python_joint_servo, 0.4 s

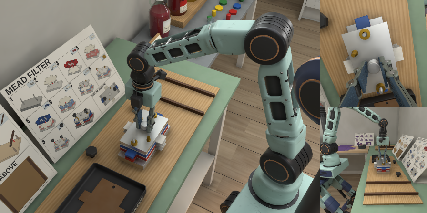R joints 4 16 16 107 -5 58 -86, 466 80 914, -1 1 -100, -98 -18 0, 26. Torso joints 240. Base. Camera -52 665 1824, 42 -54 -73, -79 -62 1
arm.servo_j([0.069, 0.282, 0.287, 1.860, -0.083, 1.015, -1.505])
arm.gripper.move(0.026)
torso.move(0.240)
base.move(0.000, 0.000, 0.000)

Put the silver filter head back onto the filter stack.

arm.servo_j([0.073, 0.278, 0.287, 1.867, -0.078, 1.005, -1.510])
arm.gripper.move(0.048)
